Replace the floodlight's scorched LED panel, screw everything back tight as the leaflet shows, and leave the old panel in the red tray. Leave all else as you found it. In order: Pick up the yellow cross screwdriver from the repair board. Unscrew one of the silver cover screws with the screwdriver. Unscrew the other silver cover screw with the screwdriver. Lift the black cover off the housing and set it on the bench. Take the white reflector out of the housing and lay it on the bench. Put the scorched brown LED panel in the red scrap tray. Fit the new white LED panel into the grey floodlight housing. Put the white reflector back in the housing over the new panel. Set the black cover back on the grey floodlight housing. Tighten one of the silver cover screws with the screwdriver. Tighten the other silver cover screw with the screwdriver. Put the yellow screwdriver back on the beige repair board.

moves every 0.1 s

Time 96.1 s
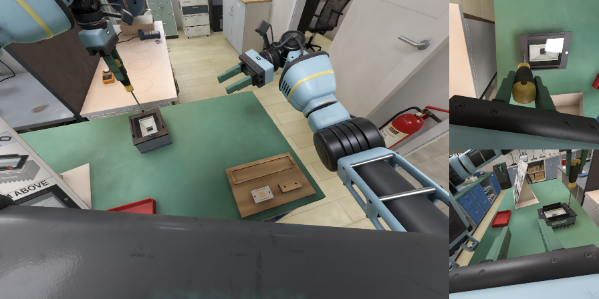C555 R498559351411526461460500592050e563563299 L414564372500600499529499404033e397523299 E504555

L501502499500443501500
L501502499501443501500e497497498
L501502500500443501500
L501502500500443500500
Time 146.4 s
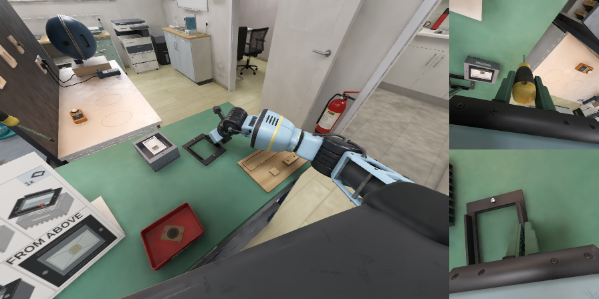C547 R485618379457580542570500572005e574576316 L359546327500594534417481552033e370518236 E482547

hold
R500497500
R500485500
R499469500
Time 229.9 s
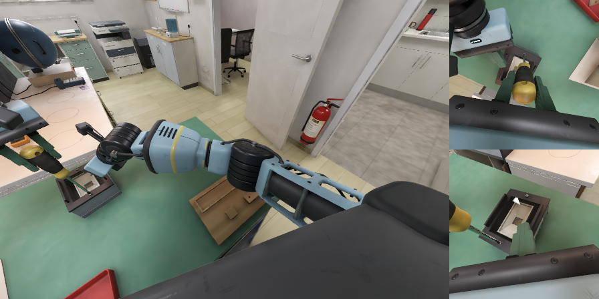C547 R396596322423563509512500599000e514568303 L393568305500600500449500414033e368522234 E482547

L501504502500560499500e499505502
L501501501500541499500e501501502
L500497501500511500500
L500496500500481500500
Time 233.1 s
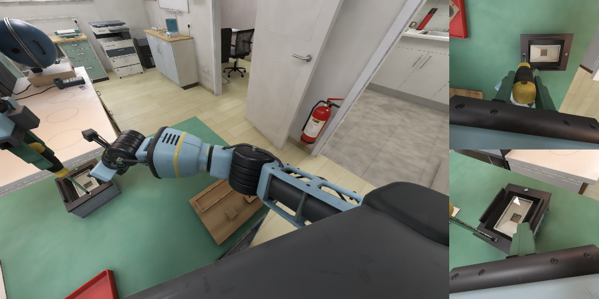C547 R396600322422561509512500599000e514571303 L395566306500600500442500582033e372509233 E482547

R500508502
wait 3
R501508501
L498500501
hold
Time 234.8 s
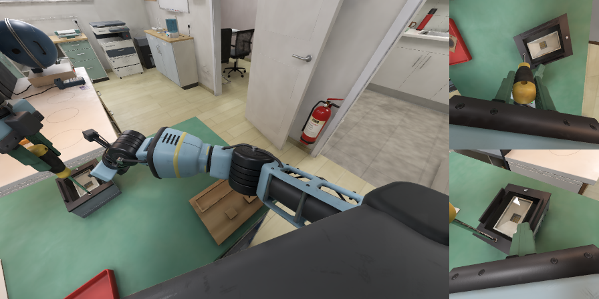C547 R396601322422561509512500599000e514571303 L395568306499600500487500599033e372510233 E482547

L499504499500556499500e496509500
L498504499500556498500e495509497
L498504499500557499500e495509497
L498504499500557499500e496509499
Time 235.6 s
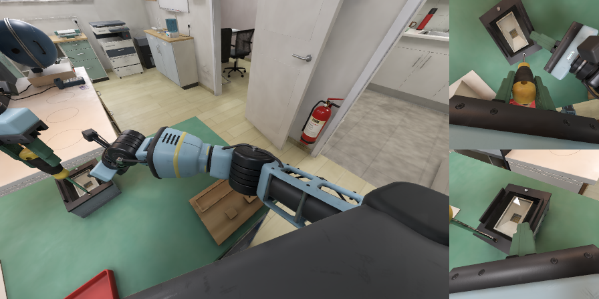C547 R396600322422561509512500599000e514571303 L395567304499600500600501501033e369516233 E482547

L497504501500556499500e497507499
L497504502500556499500e498506500
L497504502500557499500
L498504502500557499500
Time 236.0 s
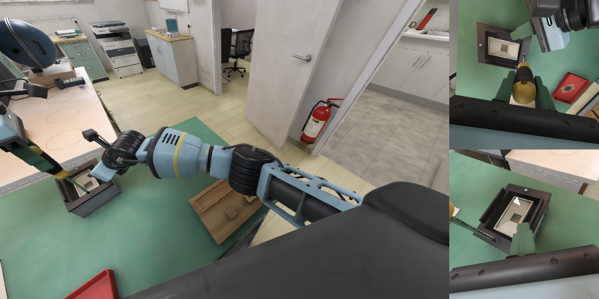C547 R396600322422561509512500599000e514571303 L394568304499600500567501426033e368518233 E482547

L498504503500557498500
L498504503500557498500e499506502
L499504503500557498500e499503500
L500504503500557499500
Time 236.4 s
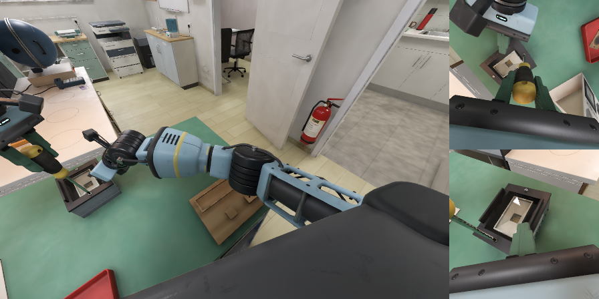C547 R396601322422561509512500599000e514571303 L393568305499600500489500401033e368520234 E482547

L500504503500557499500
L500504503500558498500
L500504503500555498500e499505502
L500503502500542498500e500503499
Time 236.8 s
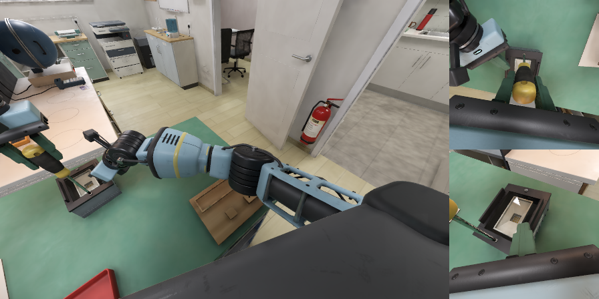C547 R396601322422561509512500599000e514571303 L393568306499600500422499438033e368523235 E482547

L501503502500529499500
L501503501500522499500
L501503501500521499500
L500503501500521499500
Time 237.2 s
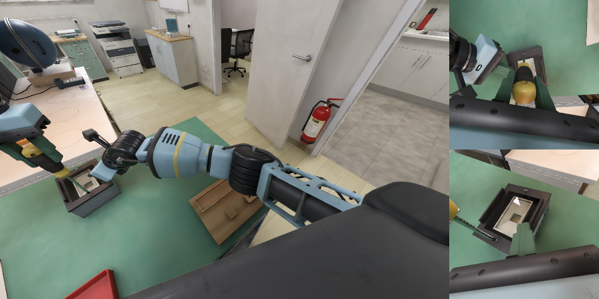C547 R396600322422561509512500599000e514571303 L394568306499600500406499465033e368523235 E482547

R499501501500500500500 L499500501500499500500
hold
hold
hold
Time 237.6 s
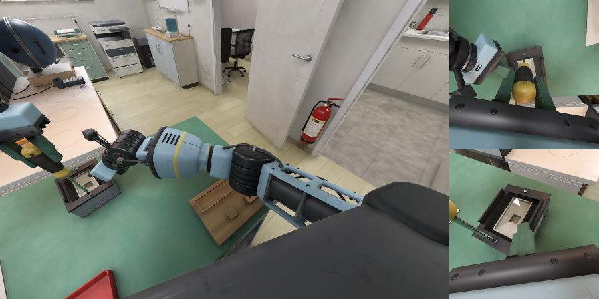C547 R396600322421561509512500599000e515571302 L394568306499600500408499461033e368523235 E482547

hold
R505478501499498501540 L500489500
R513456503499494502540 L501477501501498500500
R530454508498486506540 L506467502502488498500
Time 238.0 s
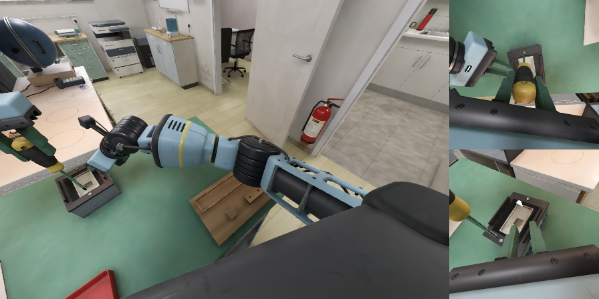C547 R400588323419559504505501600028e518568306 L394561306500600501410500457033e369521235 E482547

R546467512497479509500 L513468504503475495500e505485501
R554474515496476511500 L527481510507464489500e502491498
R555474514496475511500 L538497514509457483500e497501494
R554476513496475511500 L542509514508454478500e494510494
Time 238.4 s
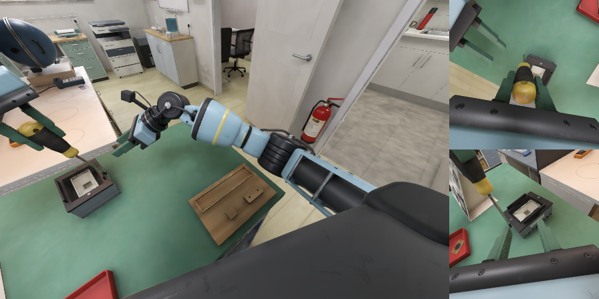C547 R422576329416546472470504595046e535571314 L407554311515598516448521417033e369518234 E482547

R554472513496475512500 L543511515507454475500e493511492
R555477514495475511500 L543515515504456472500e493513493
R554476514496475510500 L543513516502457469500e494512494
R546479512497479509500 L541512514498459468500
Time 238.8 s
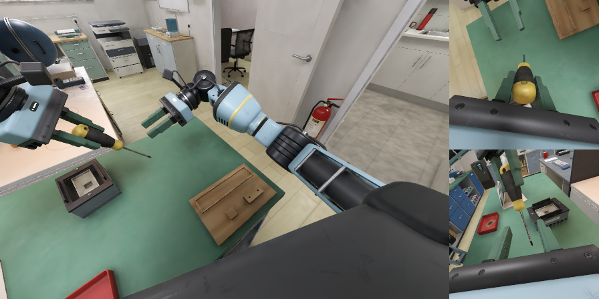C547 R443567334424533444442502581046e542569317 L423559317535587536512533407033e367523232 E482547

R537484509497484507500 L537512512494461467500
R524490505498489505500 L531509510493466470500
R510496502 L525508508493473474500
L516505505495483482500
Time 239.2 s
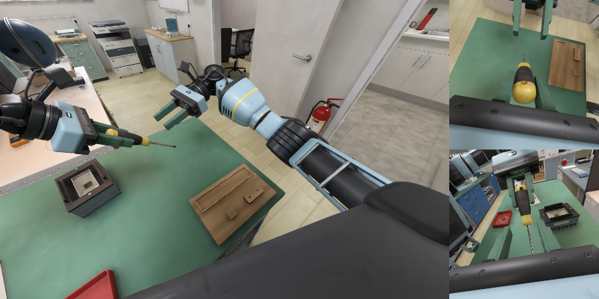C547 R454562337432526431429499570046e541565318 L438563322550571550568503427033e366527232 E482547

L506502502498493492500
L501501500
hold
L500500500500500500500
L500500500
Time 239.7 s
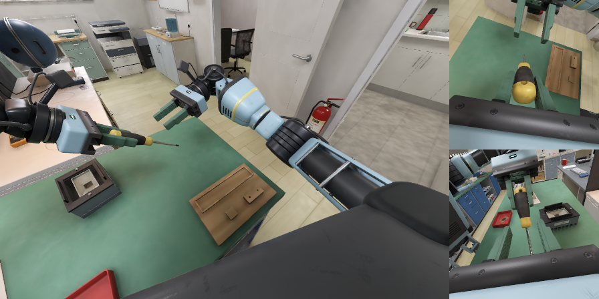C547 R454562337432526431429500570046e541565318 L439563322551569551571500429033e366528232 E482547

R498501498
R491506491
R484510484500501499500
R481511481
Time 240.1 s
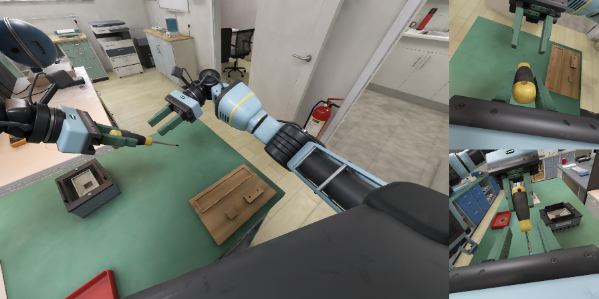C547 R449565332432526432430500571046e541567317 L439564322551570551571500429033e366528232 E482547

R481509480
R481508481
R484506484
R491503491
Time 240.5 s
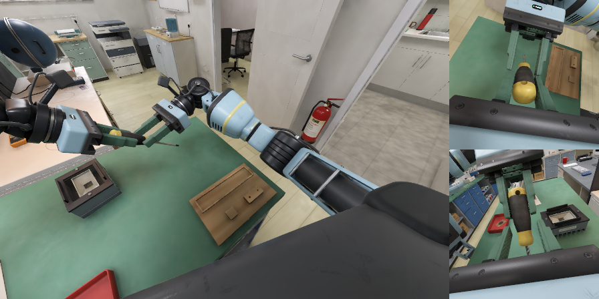C547 R442568325432526432429500571046e538571315 L439564322551570551571500429033e366528232 E482547

hold
hold
R500500500500500500460
R500500500500500500460
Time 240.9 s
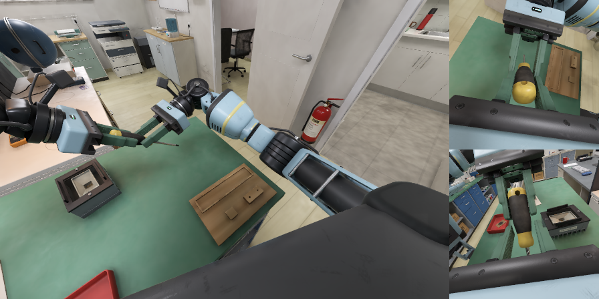C547 R442568324432526432430500571032e537571314 L439564322551570551571500429033e366528232 E482547

R500500500500500500462
hold
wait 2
L500500500500500500523
hold
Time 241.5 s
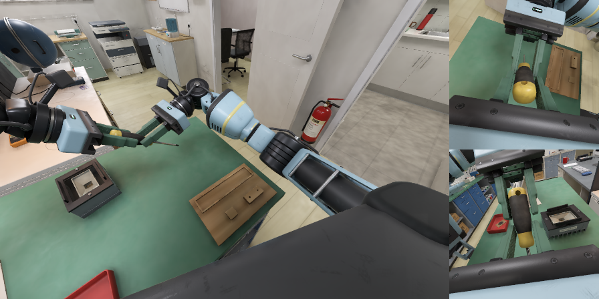C547 R442568324432526432430500571030e538571314 L439564322550570551571500430044e366528232 E482547

R500500500
hold
R502503501 L498497498
R511513507501500499500 L490486490
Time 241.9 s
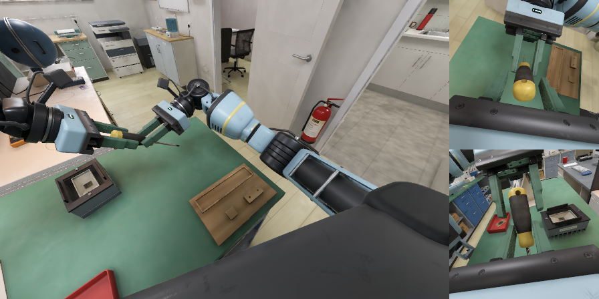C547 R442569325432527432430500571030e538572314 L438562321551570551571500430056e366528232 E482547

R523523510502501497500 L482476482
R536527502507502492500 L480474480e492494475
R545528492511502487500 L484477482
R551528486513502485500 L491485489
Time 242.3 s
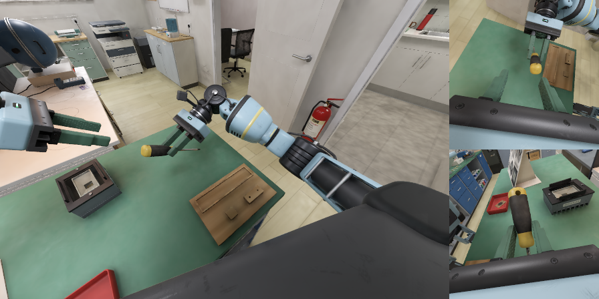C547 R459581325434544439432501573030e553577316 L430552314550569552571501430056e363526222 E482547

R554530484514503483500
R555529484515503483500e555503497
R555528484515503483500
R553530483514503483500
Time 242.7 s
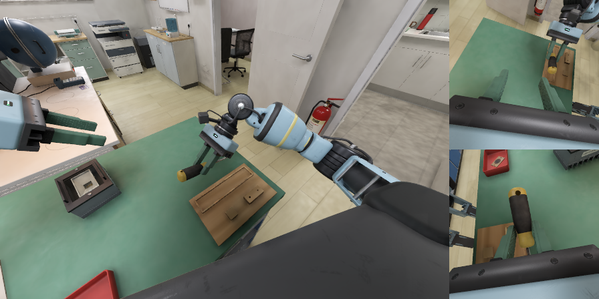C547 R482594317446571455437501577030e577578314 L430551313551569551571500430056e363526221 E482547

R549529485513502485500
R533532490508501490500
R514531496504501495500
R503520500501500498500
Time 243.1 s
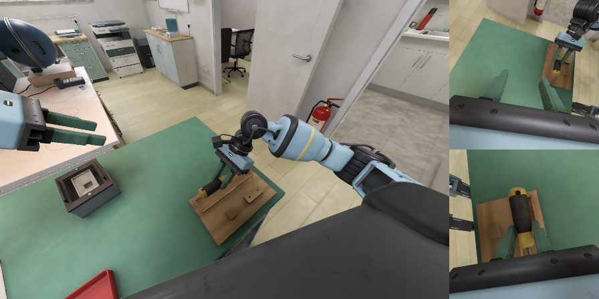C547 R494607314455582464438500579030e590579310 L430551313550569551571500430056e362526221 E482547

R500506501 L499500500
hold
hold
hold
R500500500
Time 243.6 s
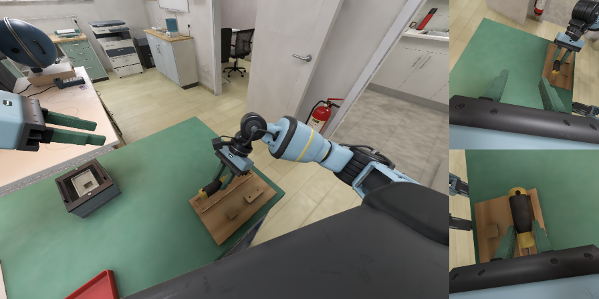C547 R494607314455582464438501578030e590579310 L430551313550569551571500430056e362526221 E482547

R500501500
R499509500
R498517500500501500500
R498519500
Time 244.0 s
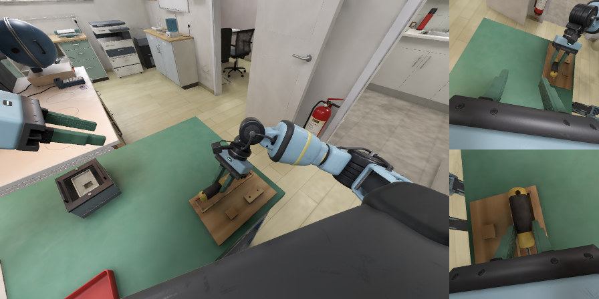C547 R494612314455582464438501579030e590581309 L430551313550569551571500430056e363526221 E482547

R499516500
R500513500
R501509500501500500500
R501505500
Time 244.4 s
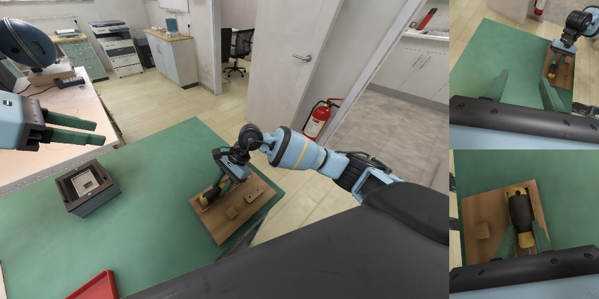C547 R494617314455582465438500579030e590583307 L430551313550569551571500430056e363526221 E482547

hold
R500500500
hold
R500499500500500500520
hold
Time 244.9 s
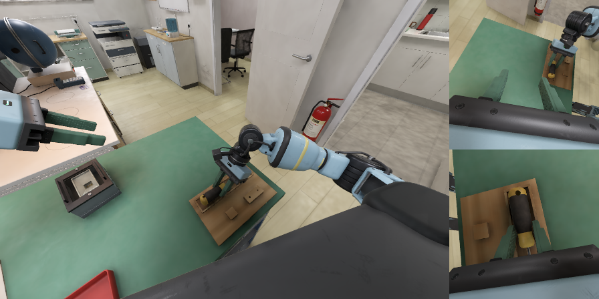C547 R494618314455582465438500579037e590583307 L430551313550569551571500430056e363526221 E482547

hold
hold
R500499500
R500485501
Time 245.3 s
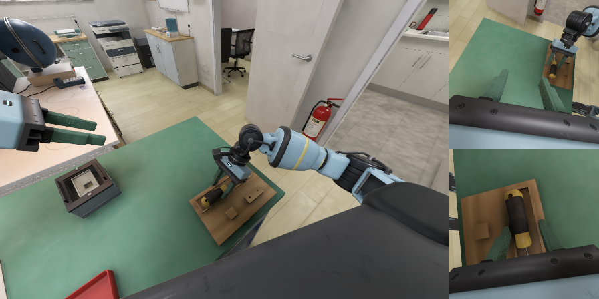C547 R494617314455582465438500579050e590583307 L430551313550569551571500430056e363526221 E482547

R502467502
R506454505
R511449508
R512455510
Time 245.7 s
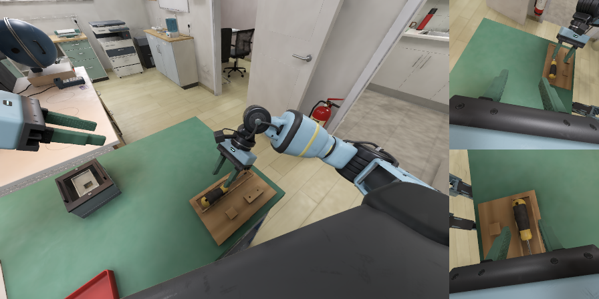C547 R496599316455582465439500579050e591576311 L430551313551569551571500430056e363526221 E482547

R511466509
R507481505
hold
hold
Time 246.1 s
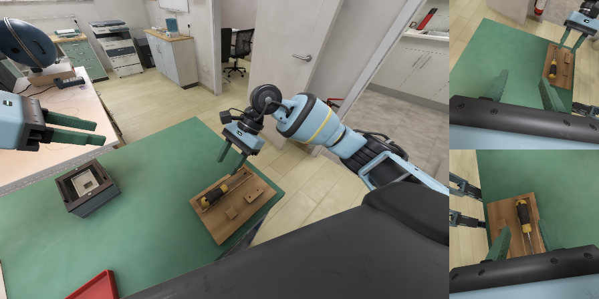C547 R499590318455582465439500579050e592571312 L430551313551569551571500430056e363526221 E482547

hold
hold
hold
hold
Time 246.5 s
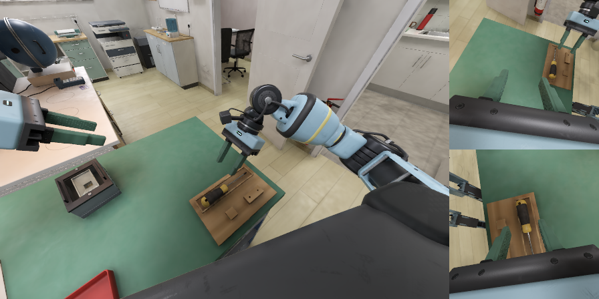C547 R499590318455582465439500579050e592571312 L430551313550569551571500430056e363526221 E482547

hold
hold
hold
hold
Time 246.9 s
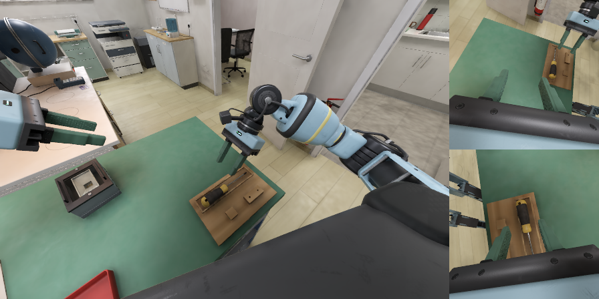C547 R499590318455582465439500579050e592571312 L430551313550569551571500430056e363526221 E482547

done
